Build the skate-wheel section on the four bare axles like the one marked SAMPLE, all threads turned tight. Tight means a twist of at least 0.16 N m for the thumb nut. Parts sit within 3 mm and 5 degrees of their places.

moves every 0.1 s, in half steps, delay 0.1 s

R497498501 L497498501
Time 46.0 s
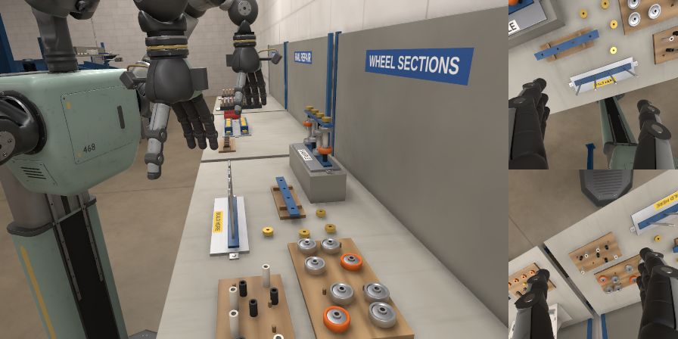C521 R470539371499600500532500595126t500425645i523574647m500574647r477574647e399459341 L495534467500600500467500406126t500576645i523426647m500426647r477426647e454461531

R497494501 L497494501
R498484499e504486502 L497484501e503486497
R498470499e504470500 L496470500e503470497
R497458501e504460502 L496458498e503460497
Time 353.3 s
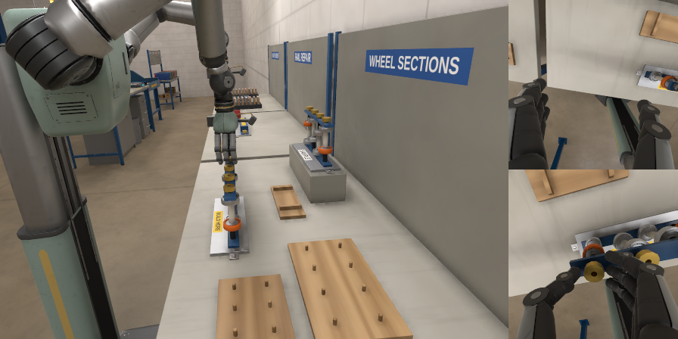C521 R477579489500600500514500401037t500473645i523525646m500527647r477525646e476453433 L470547557500600500517500401126t500576645i523426647m500426647r477426647e408457593

R497500497500384500500e501502503
R497500497498384499500e501504503
R497498497499384497500
R497498497500386500500e499500502
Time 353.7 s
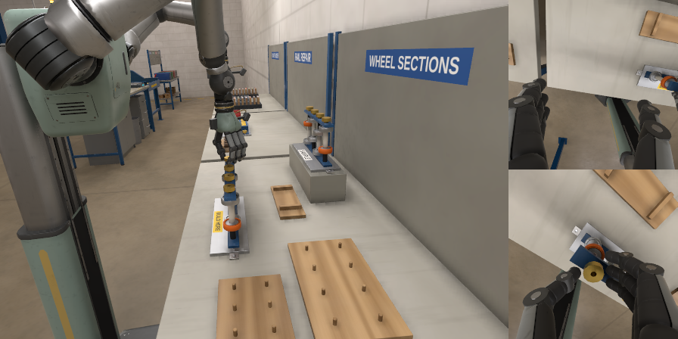C521 R477580488500600500585500447037t500473645i523525646m500527647r477525646e475453434 L470547557500600500517500401126t500576645i523426647m500426647r477426647e408457593

R497498497500386500500
R497500497500392500500
R499498497500432500500
R499498497500476500500
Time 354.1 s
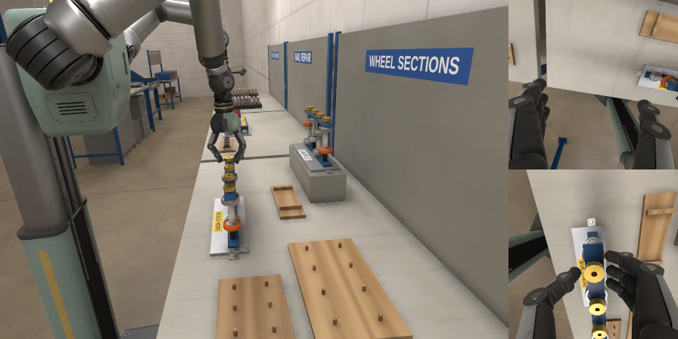C521 R477579488500600500599500516037t500473645i523525646m500527647r477525646e473450435 L470547557500600500517500401126t500576645i523426647m500426647r477426647e408457593

hold
hold
R499498497500502500500t500502500i500498500m500498500r500499500
R497498497500504500500t500505500i500495500m500495500r500496500
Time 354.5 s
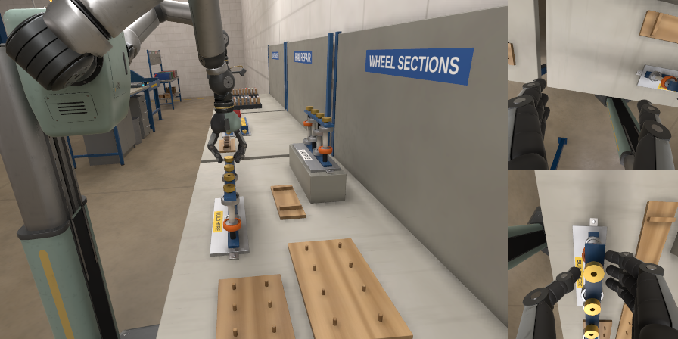C521 R477579488500600500598500518036t500473645i523525646m500526647r477525646e473450435 L470547557500600500517500401126t500576645i523426647m500426647r477426647e408457593

hold
R499498497500508500500t500505500i500495500m500495500r500496500
R499498497500536500500t500505500i500495500m500495500r500496500
R498498499500566500500m500495500r500496500
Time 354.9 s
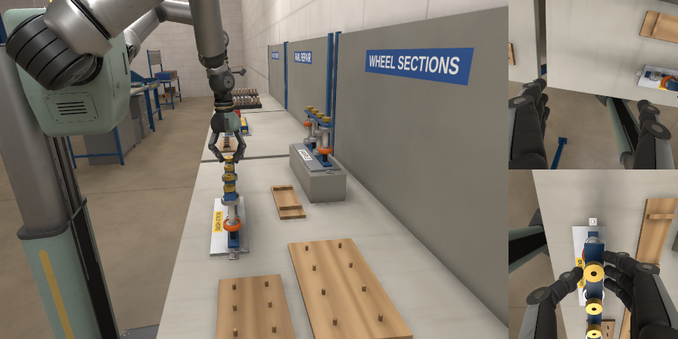C521 R477579488500600500600500505027t500478645i523520647m500522647r477521646e474451435 L470547557500600500517500401126t500576645i523426647m500426647r477426647e408457593

R499498497502592501500t500505498i500498499m500497499r500498500
R499498497503608499500t500517493i500493497m500490496r500493498
R499500497501614498500t500527487i500488495m500485494r500489496
R499498497500616500500t500524489i500490497
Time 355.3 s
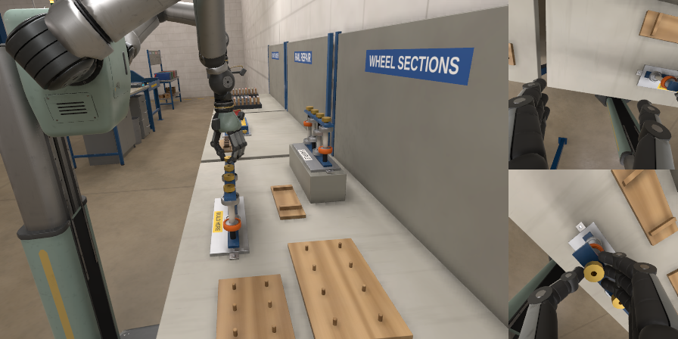C521 R477579489500600500575500434023t500481644i523513644m500522647r477514645e480457431 L470547557500600500517500401126t500576645i523426647m500426647r477426647e408457593

R502498496500616500500t500522490i500493498m500483495
R503498493500616500500t500518493i500498500r500498500
R503496493502618501500t500514494i500502501m500486496r500502501e517528485
R501498492502616501500t500511496i500504502m500487497r500504502e513524488
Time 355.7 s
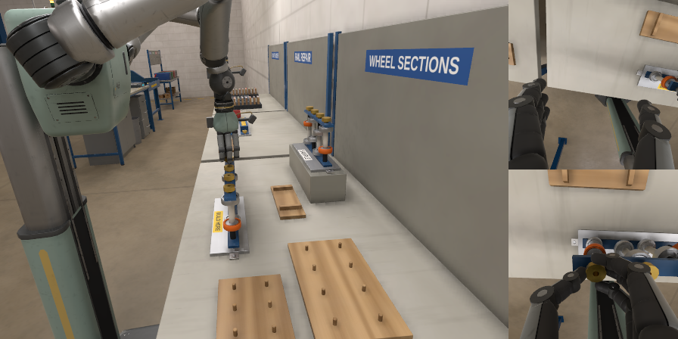C521 R477579489500600500498500400023t500483644i523507643m500523647r477509643e484464427 L470547557500600500517500401126t500576645i523426647m500426647r477426647e408457593

R501498492500616500500t500509497i500505502m500489497r500505502e515530489
R499498491500616500500t500507498i500505502m500490498r500505502e515532489
R499498493501618498500t500506498m500492498r500504501
R499498493500614500500t500505498i500503501r500503501
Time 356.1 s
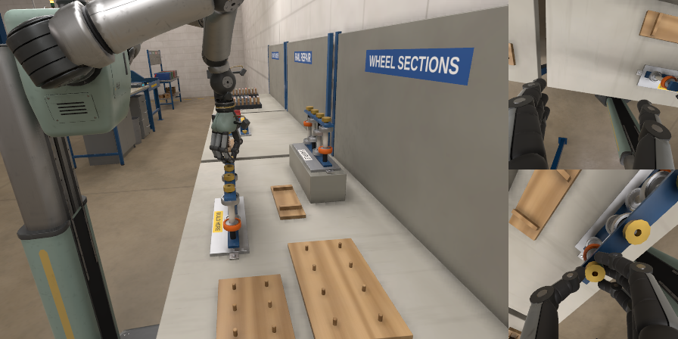C521 R477579489500600500422500438024t500481645i523512645m500522647r477514645e487470424 L470547557500600500517500401126t500576645i523426647m500426647r477426647e408457593

R499500493500616500500t500505498m500493498
R499500493500618500500t500505498i500502500m500492498r500502500
R499498493500616500500r500501500e509528493
R498498495501614498500t500507498m500491498e503508499
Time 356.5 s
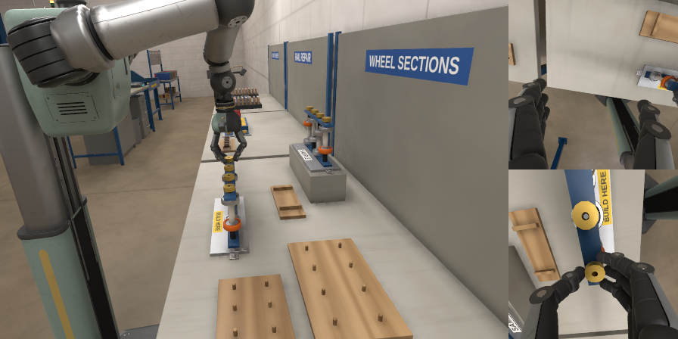C521 R478579488500600500402500520025t500481645i523514645m500523647r477516645e490477422 L470547557500600500517500401126t500576645i523426647m500426647r477426647e408457593

R498500495501616498500t500509497i500499500m500489497r500498500e500500500
R498498495502616501500t500510496i500498499r500497499e500502500
R497498497502616501500m500488496e500498500
R497500497500616500500t500509497i500498500m500487497
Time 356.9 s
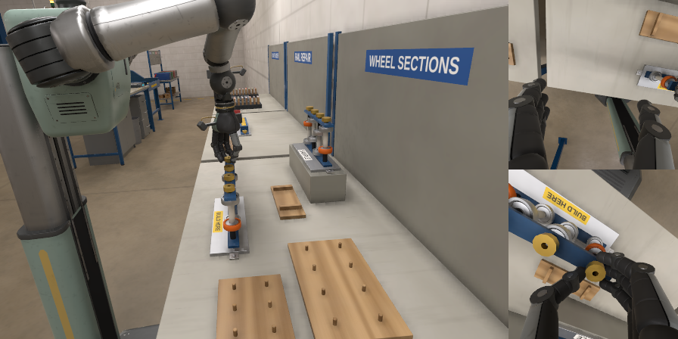C521 R477580488500600500453500589024t500482644i523513644m500523647r477514645e490477421 L470546557500600500517500401126t500576645i523426647m500426647r477426647e408457593

R497498497500614500500t500508497e498498504
R497498497502616501500e497494501
R496498498501618498500m500489497
R498498499501608498500t500506498i500501500m500490497r500501501e501504503
